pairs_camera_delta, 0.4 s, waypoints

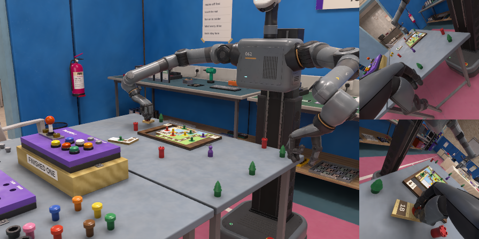R -186 -10 1886, 4 97 22, 83 9 -55, 0, tips 16 43 122, 25 60 125, 6 49 121, -13 41 63. L 395 128 1073, -1 97 25, 65 20 -74, 34, tips 17 -21 123, 26 -72 125, 6 -72 125, -13 -40 66. Base. Camera 511, 0 -97 -25

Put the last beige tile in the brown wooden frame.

R: position x=+50 y=-17 z=-35 rotation rx=+0.5 ry=+8.8 rz=+3.3 thumb thumb_x=+4 thumb_y=+20 thumb_z=-9 index index_x=-2 index_y=-19 index_z=-8 middle middle_x=+0 middle_y=-5 middle_z=-3 ring ring_x=+0 ring_y=+0 ring_z=-3 | L: position x=+1 y=+0 z=+0 rotation rx=-0.1 ry=-0.1 rz=+0.0 grip=+1 thumb thumb_x=+0 thumb_y=+0 thumb_z=+0 index index_x=+0 index_y=+0 index_z=+0 middle middle_x=+0 middle_y=+0 middle_z=+0 ring ring_x=+0 ring_y=+0 ring_z=-1 | base forward=+0 left=+0 turn_left=+0.0
